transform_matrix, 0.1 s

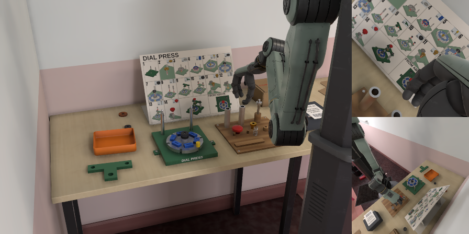R 543 -201 921, 1 0 -100, 100 -1 1, 34, tips 19 29 149, 31 83 150, 8 83 150, -13 49 79. Base. Camera -532 768 1588, 76 -45 -47, -52 -85 -1
matrix: 0.010 1.000 0.006 0.543 1.000 -0.010 0.001 -0.201 0.001 0.006 -1.000 0.921; gripper: 0.034; thumb: 0.019 0.029 0.149; index: 0.031 0.083 0.150; middle: 0.008 0.083 0.150; ring: -0.013 0.049 0.079
base: 0.000 0.000 0.000

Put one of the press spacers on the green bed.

matrix: 0.001 1.000 0.005 0.543 1.000 -0.001 0.001 -0.202 0.001 0.005 -1.000 0.913; ring: -0.013 0.049 0.080
